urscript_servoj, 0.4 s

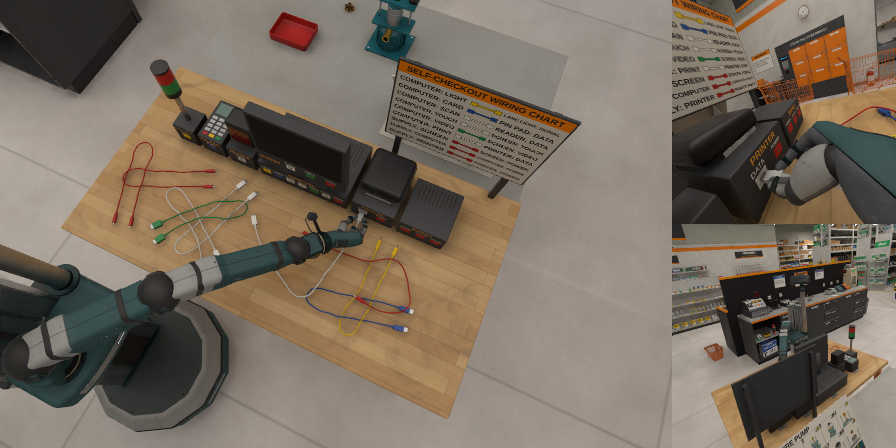R joints -49 74 41 -3 70, 610 699 898, 0 87 -50, 100 1 1, 3, tips 16 34 124, 16 59 126, 7 45 63. Torso joints 570. Base. Camera 738 259 2088, -15 31 -94, 91 42 0
servoj([-0.8627, 1.2988, 0.7195, -0.0452, 1.2233])
rq_move(247)
set_thumb([0.016, 0.034, 0.124])
set_index([0.016, 0.059, 0.126])
set_middle([0.007, 0.045, 0.063])
set_torso([0.570])
set_base([0.000, 0.000, 0.0000])

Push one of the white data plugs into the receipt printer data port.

servoj([-0.8661, 1.3018, 0.7165, -0.0446, 1.2242])
rq_move(255)
set_thumb([0.018, 0.046, 0.120])
set_index([0.019, 0.045, 0.120])
